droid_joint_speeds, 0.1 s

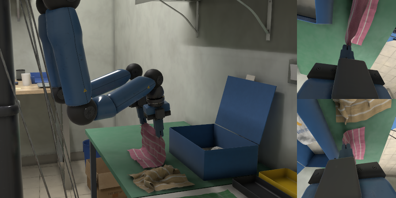R joints -23 3 107 2 -100 114, 456 -50 940, 16 11 -98, -99 2 -16, 2. L joints -5 0 112 5 -102 -83, 457 163 940, 16 -10 -98, -99 -1 -16, 2. Torso joints 777. Base. Camera -41 -1387 1334, 31 93 -18, 95 -32 0

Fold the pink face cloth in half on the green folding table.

[0.04, 0.20, -0.43, -0.03, 0.13, -0.12, 1.00, 0.02, 0.23, -0.44, -0.02, 0.10, -0.06, 1.00, 0.000, 0.000, 0.000, 0.00]
